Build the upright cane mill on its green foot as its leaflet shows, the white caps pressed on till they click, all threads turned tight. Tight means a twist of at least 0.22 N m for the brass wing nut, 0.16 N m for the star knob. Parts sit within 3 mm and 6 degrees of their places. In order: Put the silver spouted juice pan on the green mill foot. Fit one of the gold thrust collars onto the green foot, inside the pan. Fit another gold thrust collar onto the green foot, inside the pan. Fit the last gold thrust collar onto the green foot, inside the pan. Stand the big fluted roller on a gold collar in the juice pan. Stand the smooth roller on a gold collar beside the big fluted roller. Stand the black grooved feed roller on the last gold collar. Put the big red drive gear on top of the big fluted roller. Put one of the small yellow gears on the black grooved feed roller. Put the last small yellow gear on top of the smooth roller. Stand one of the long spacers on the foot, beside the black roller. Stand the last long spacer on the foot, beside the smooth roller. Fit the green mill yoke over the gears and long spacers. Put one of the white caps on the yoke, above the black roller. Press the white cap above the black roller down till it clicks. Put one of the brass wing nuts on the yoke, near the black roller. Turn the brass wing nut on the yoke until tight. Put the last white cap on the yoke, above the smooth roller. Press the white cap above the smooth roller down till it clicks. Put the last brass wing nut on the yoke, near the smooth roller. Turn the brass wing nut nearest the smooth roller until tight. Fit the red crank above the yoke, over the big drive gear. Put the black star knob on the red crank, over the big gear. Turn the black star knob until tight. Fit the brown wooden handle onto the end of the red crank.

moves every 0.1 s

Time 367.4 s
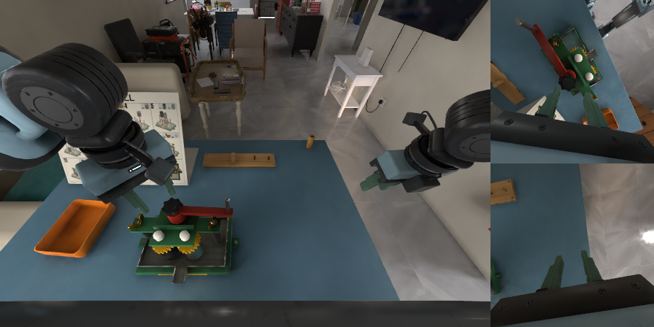C548 R575588312498597525600500507034e639545252 L457574293502600501433502426044e383537282 E500548

R495509544505505500503 L482503498498467498500
R496509544505505500500 L481504497499466498500
R496508544505505500503 L481504497499466498500
R496509544505506500500 L482504498499466498500
R497509544505506500500 L482504498500466498500
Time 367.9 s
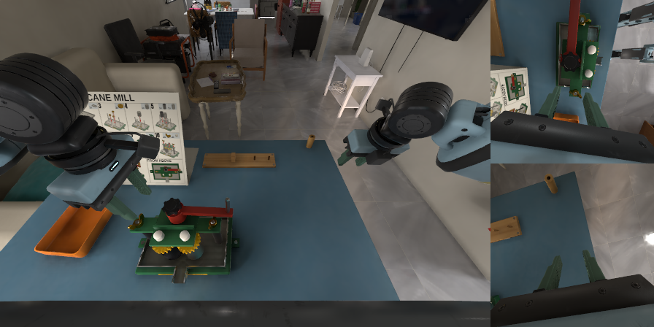C548 R573593336501595533600500497040e631550266 L447576292506600501491501400044e373538272 E500548

R497509544505505500500e483504522 L481504498500466498500
R496509544505505500500e481502523 L481503498500466497500
R496508544505506500500 L481503498500466497500
R496508544505506500500 L481504498501466498500
R496509544505505500500 L481504498501466498500e486498474
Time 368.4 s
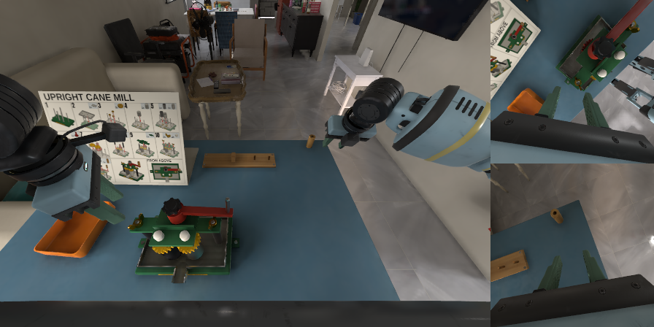C548 R571598360505592540599500487040e620552278 L437578291509599507553501415044e363539259 E500548

R496509544505505499500 L481504499502466498500
R497508544505506499500 L481503499502466498500
R497509543505506499500 L481503499502466498500
R497509543505505499500 L481503499502467499500
R497508540504505499500e467500518 L482503499502469499500
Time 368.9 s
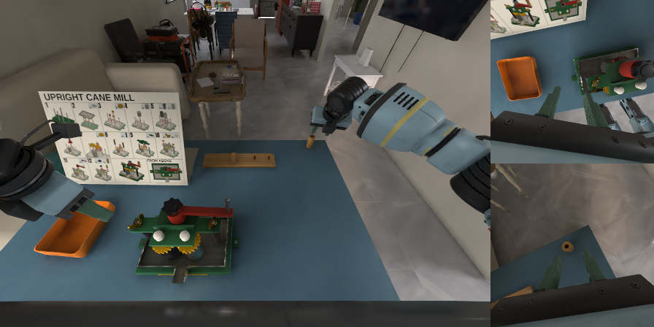C548 R569603383511588546597500477040e604556290 L426580290505599515593500463044e358540246 E500548

R497505530503504500500 L486503499502477499500
R498502519503502500500 L491502499501485500500
R500501509 L496501499500492500500
L499500499500498500500
hold
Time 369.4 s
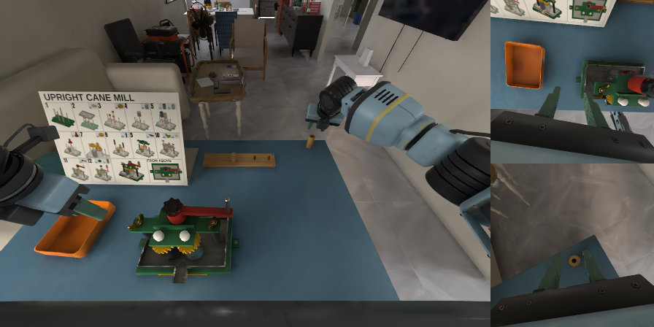C548 R569604390513587549597500475040e595555294 L423581290503598517598500483044e356540241 E500548

R500500500
hold
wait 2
R500504500
R499510500
R499517500499501500500
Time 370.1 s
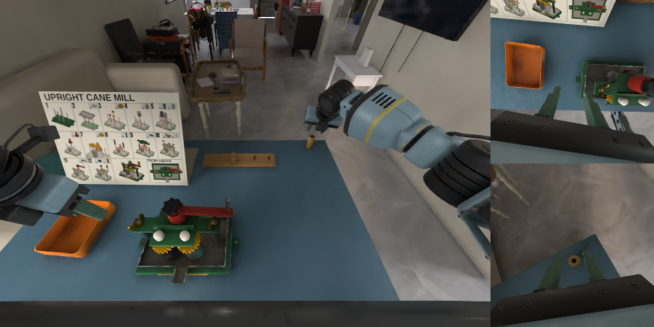C548 R569607391513587548597500475040e595557294 L423581290503598517598500482044e356540241 E500548

R499521500
R500523500
R500521500
R500516500
R500510500
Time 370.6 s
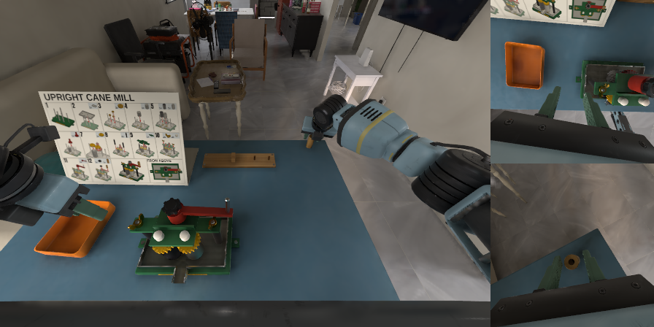C548 R569618390513587548597500474040e593562294 L423581290503598517598500482044e356540241 E500548

R500504500
hold
R500500500500500500460
hold
hold
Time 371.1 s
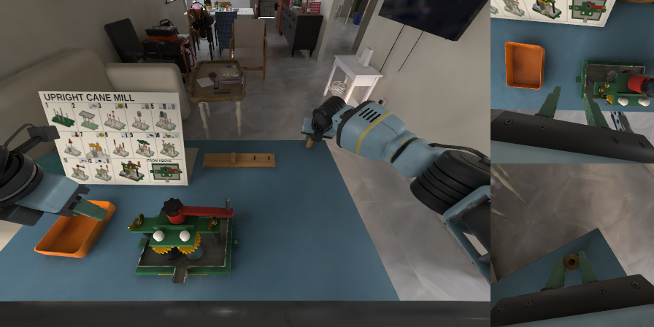C548 R569618391513587548597500474024e593562294 L423581290503598517598500482044e356540241 E500548

hold
hold
hold
R499494499
R498487498500498500500
R493480492500494500500e513489497
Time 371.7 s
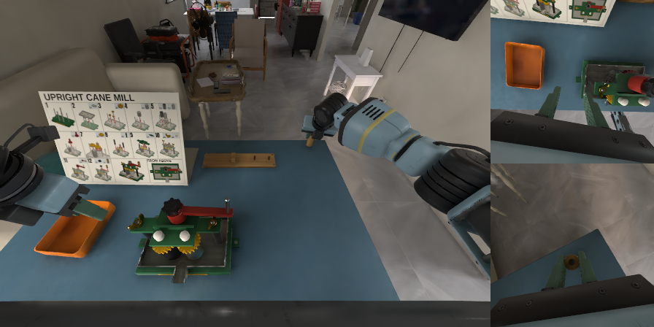C548 R568615390512587548597500476024e594561294 L423581290503598517598500482044e356540241 E500548

R487477485500490500500
R480476477500485500500
R475480471500482500500 L500500500
R472481469500480500500
R471481468500479500500
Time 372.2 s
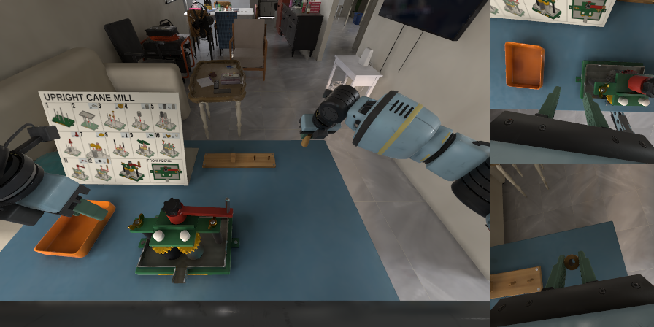C548 R555603376497587550600500507024e605557289 L423581290503598517598500482044e356540241 E500548

R471480468500478500500
R471480467500478500500e513490493
R471481467500479500500
R472481467499479500500
R472481467499479500500
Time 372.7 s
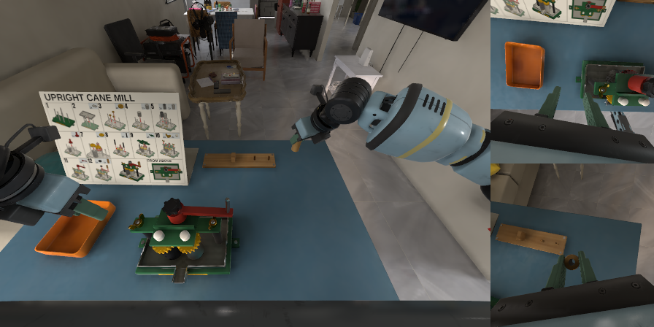C548 R540593358478587544589499546024e612553285 L423581290503598517598500482044e356540241 E500548

R472481467500479500500
R472482467500479500500
R472481466500479500500
R472481466500479500500e498490503
R472481466500479500500
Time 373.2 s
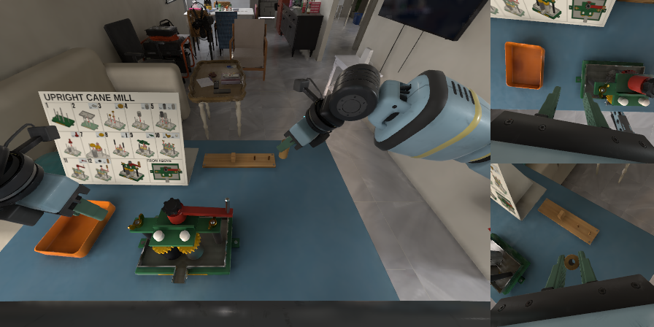C548 R525582339463587533565499576024e612549285 L423581290503599517598500482044e356540241 E500548

R472481466499479500500
R472481466499479500500
R473482466500479500500
R473481465500479501500
R474481466500479500500
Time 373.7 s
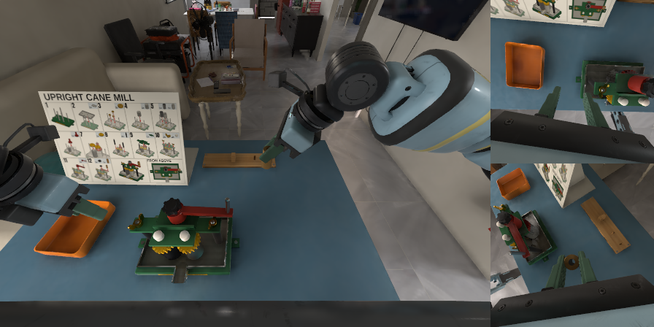C548 R510572320453587515530500595024e607546289 L423581290503598517598500482044e356540241 E500548

R474481466500479500500e483489510
R474481466500480500500
R474481465500479500500
R474482465499479500500
R476483467499480500500
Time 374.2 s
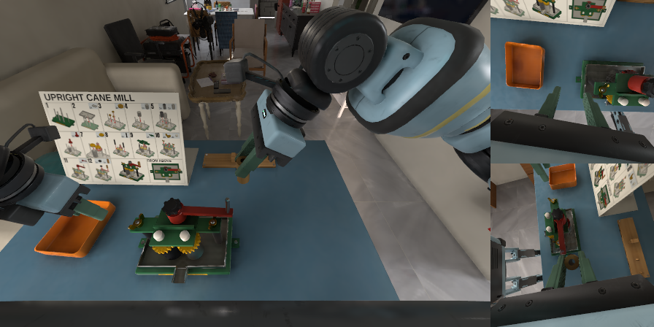C548 R495562301451587496491500600024e596541295 L423581290503599517598500482044e356540241 E500548

R479487471500483501500
R484492477500487501500
R490498486500492500500
R496501495500496500500
R499502499
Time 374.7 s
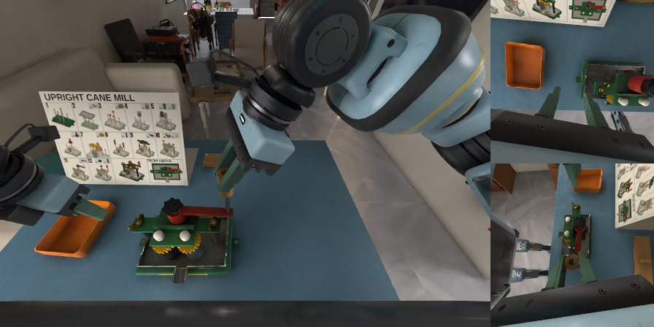C548 R489559293452587487474500596024e588540298 L423581290503598517598500482044e356540241 E500548

hold
hold
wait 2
R501501501500500501500
R501503502500500502500
R501504502500500503500
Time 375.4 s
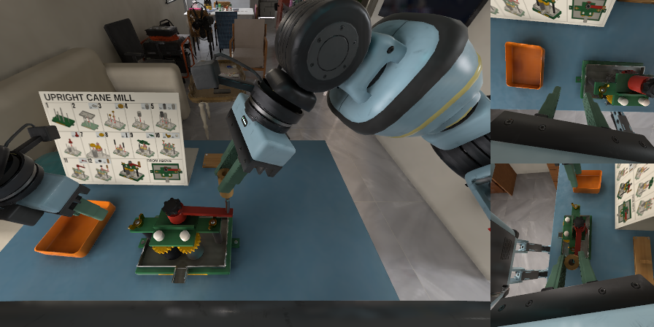C548 R490560294450586487474499596024e588541298 L423581290503598517598500482044e356540241 E500548

R501504502500500503500
R500505501500500502500
R500505500
R500505500
R500506500
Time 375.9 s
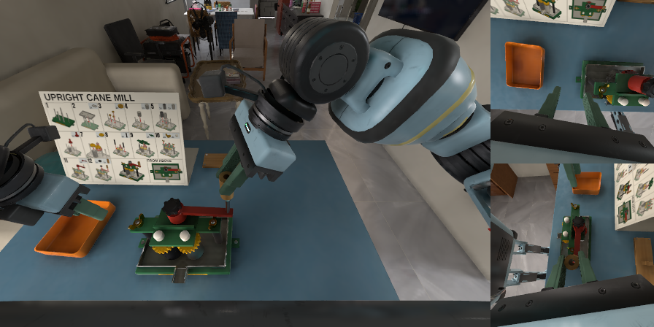C548 R490563294448585487474498596024e590544297 L423581290503598517598500482044e356540241 E500548

R500506500e503500499
R500505500
R500505500
R500506500
R500505500
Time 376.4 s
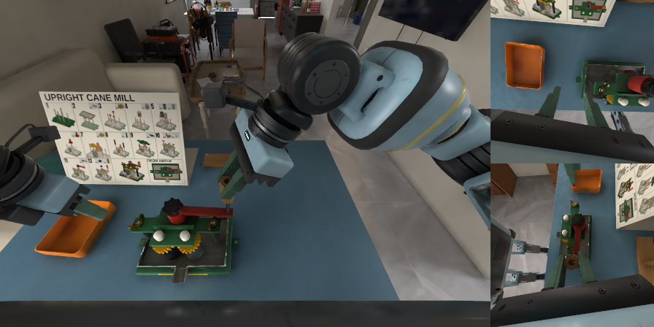C548 R490566294448585487474499596024e591545297 L423581290503598517598500482044e356540241 E500548

R500505500
R500506500
R500506500
R500504500
hold
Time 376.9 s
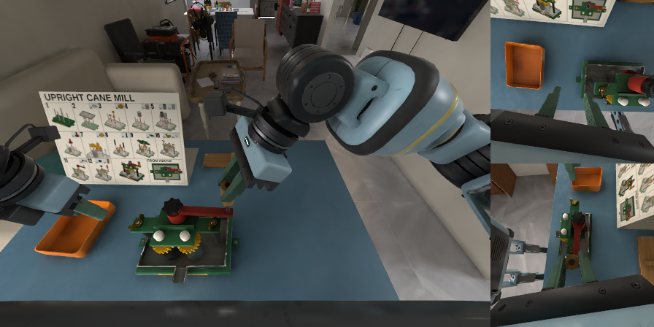C548 R490569294448585487474498596024e591547297 L423581290503598517598500482044e356540241 E500548

hold
hold
R499507500
R499514501
R499520501499500501500
R499521501
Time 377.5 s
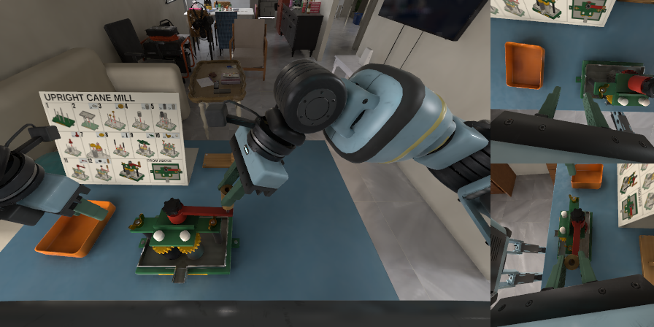C548 R489574294448584487474499596024e592550296 L423581290503598517598500482044e356540241 E500548

R499517501
R499509501
hold
R500501500
hold
hold
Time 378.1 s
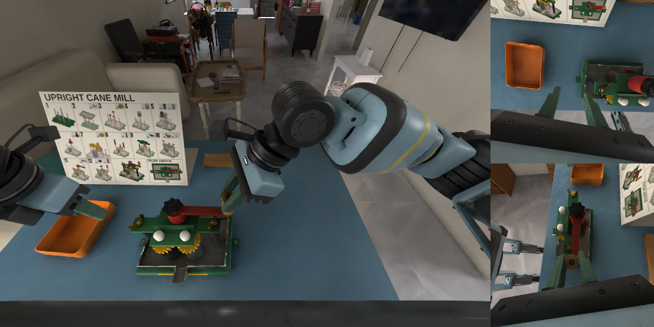C548 R489579294448584487474499596024e592554296 L423581290503598517598500482044e356540241 E500548

R500500500500500500510
R500500500500500500509
hold
hold
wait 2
R500494500
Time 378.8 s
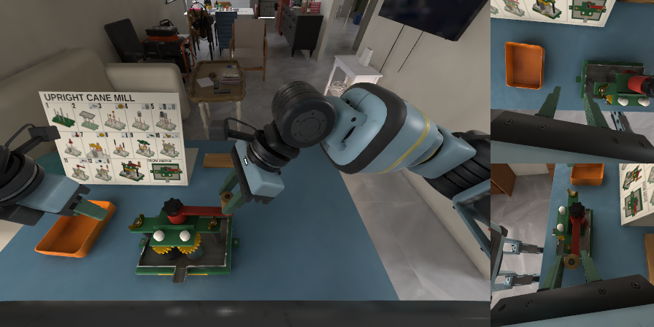C548 R489579294448584486474499596033e592554296 L423581290503598517598500482044e356540241 E500548

R500487500
R502478500
R505473499500500500503
R515475498e512484497
R527482497500500500504
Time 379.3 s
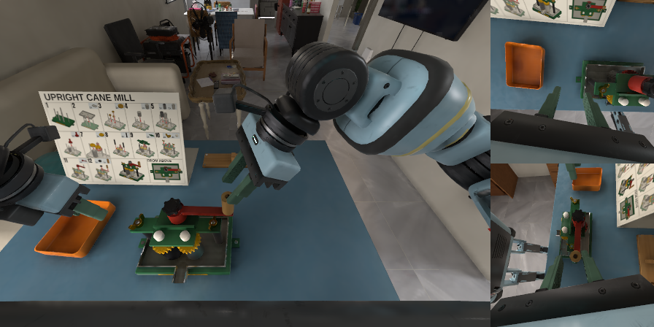C548 R494567294448584487474499597039e594547296 L423581290503599517598500482044e357540241 E500548

R537490497
R543494496
R544496496
R544496496
R543497496e536499472
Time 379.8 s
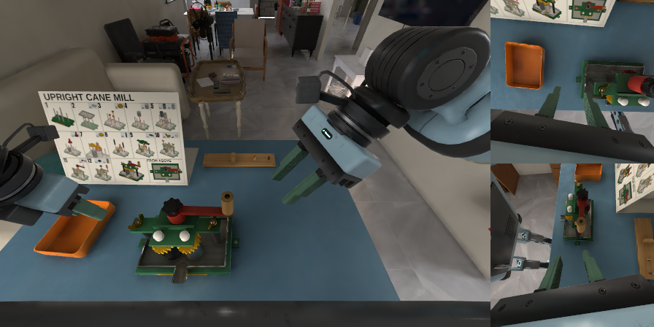C548 R517563292447584487474499597039e613547285 L423581290503598517598500482044e356540241 E500548

R540497497500500499500e532497472
R531497498
R519499498
R509500499
hold
